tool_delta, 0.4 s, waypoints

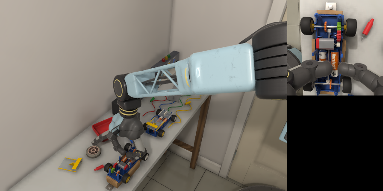R -59 680 578, -7 99 -15, -82 3 57, 8, tips 0 -17 158, 30 125 157, 0 14 160, -30 123 158. Camera 730, 1 58 81, 100 -1 0

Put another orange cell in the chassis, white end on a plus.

R500500500500500500492t500507500i500500500m500493500r500502499
